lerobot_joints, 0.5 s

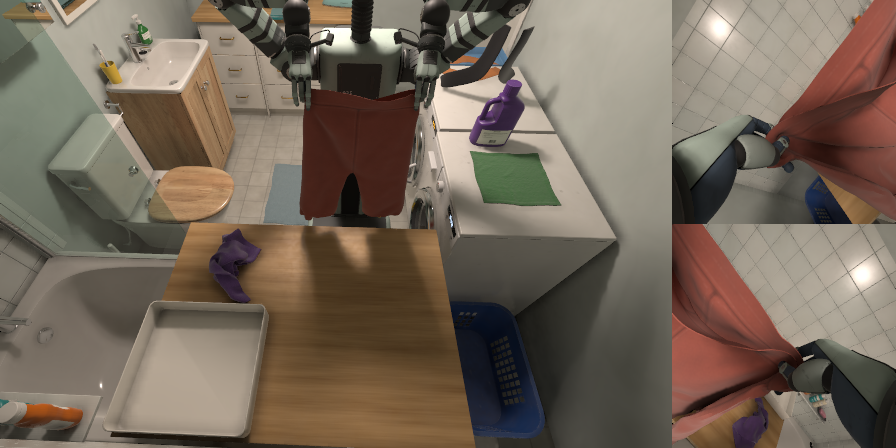R joints 167 42 74 131 74 -18 -5, 386 -147 1333, 20 0 -98, 97 11 20, 0, tips 19 57 94, 18 70 108, 4 31 101, -11 56 102. L joints 164 43 78 131 78 -18 -5, 385 147 1338, 20 -2 -98, -97 9 -20, 0, tips 20 -58 94, 16 -69 108, 5 -29 99, -10 -56 103. Torso joints 840. Base. Camera 1137 -38 1821, -58 -2 -81, -4 100 0
{"right_j1.pos": 167.0, "right_j2.pos": 42.1, "right_j3.pos": 73.5, "right_j4.pos": 131.4, "right_j5.pos": 74.4, "right_j6.pos": -17.7, "right_j7.pos": -5.4, "right_grip.pos": 0, "right_thumb_x.pos": 18.8, "right_thumb_y.pos": 57.0, "right_thumb_z.pos": 94.5, "right_index_x.pos": 17.7, "right_index_y.pos": 69.7, "right_index_z.pos": 107.7, "right_middle_x.pos": 4.2, "right_middle_y.pos": 31.2, "right_middle_z.pos": 101.4, "right_ring_x.pos": -10.9, "right_ring_y.pos": 55.7, "right_ring_z.pos": 102.0, "left_j1.pos": 163.9, "left_j2.pos": 43.2, "left_j3.pos": 78.3, "left_j4.pos": 130.6, "left_j5.pos": 78.0, "left_j6.pos": -17.8, "left_j7.pos": -5.5, "left_grip.pos": 0, "left_thumb_x.pos": 19.6, "left_thumb_y.pos": -58.5, "left_thumb_z.pos": 93.8, "left_index_x.pos": 16.1, "left_index_y.pos": -69.4, "left_index_z.pos": 107.7, "left_middle_x.pos": 4.6, "left_middle_y.pos": -28.6, "left_middle_z.pos": 99.4, "left_ring_x.pos": -10.4, "left_ring_y.pos": -55.8, "left_ring_z.pos": 102.6, "t1.pos": 840.0, "forward.pos": 0.0, "left.pos": 0.0, "turn_left.pos": 0.0}

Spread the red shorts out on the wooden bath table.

{"right_j1.pos": 166.6, "right_j2.pos": 42.1, "right_j3.pos": 74.6, "right_j4.pos": 130.5, "right_j5.pos": 75.4, "right_j6.pos": -18.1, "right_j7.pos": -6.1, "right_grip.pos": 0, "right_thumb_x.pos": 18.1, "right_thumb_y.pos": 71.2, "right_thumb_z.pos": 81.8, "right_index_x.pos": 16.7, "right_index_y.pos": 55.4, "right_index_z.pos": 106.5, "right_middle_x.pos": 5.0, "right_middle_y.pos": 25.2, "right_middle_z.pos": 96.9, "right_ring_x.pos": -10.9, "right_ring_y.pos": 55.8, "right_ring_z.pos": 102.0, "left_j1.pos": 163.2, "left_j2.pos": 43.1, "left_j3.pos": 79.6, "left_j4.pos": 129.7, "left_j5.pos": 79.1, "left_j6.pos": -18.2, "left_j7.pos": -6.2, "left_grip.pos": 0, "left_thumb_x.pos": 18.2, "left_thumb_y.pos": -71.6, "left_thumb_z.pos": 81.9, "left_index_x.pos": 16.4, "left_index_y.pos": -55.4, "left_index_z.pos": 107.0, "left_middle_x.pos": 4.8, "left_middle_y.pos": -26.4, "left_middle_z.pos": 97.8, "left_ring_x.pos": -10.4, "left_ring_y.pos": -55.8, "left_ring_z.pos": 102.6, "t1.pos": 813.9, "forward.pos": -0.1, "left.pos": 0.0, "turn_left.pos": 0.0}
